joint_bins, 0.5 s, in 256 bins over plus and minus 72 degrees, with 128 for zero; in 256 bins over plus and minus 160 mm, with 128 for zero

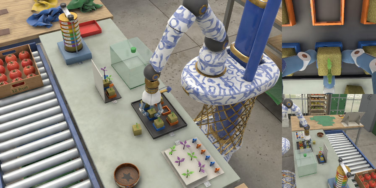R joints -19 33 -11 122 14 27 -62, 438 65 43, -1 0 -100, 52 85 0, 36, tips 0 -28 146, 23 15 147, -19 11 146. Torso joints 544. Base. Camera 909 907 1105, -32 -64 -70, -90 44 0

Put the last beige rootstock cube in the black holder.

128 128 128 128 128 128 128 92 128 123 128 132 130 128 120 133 128 128 128 128 128
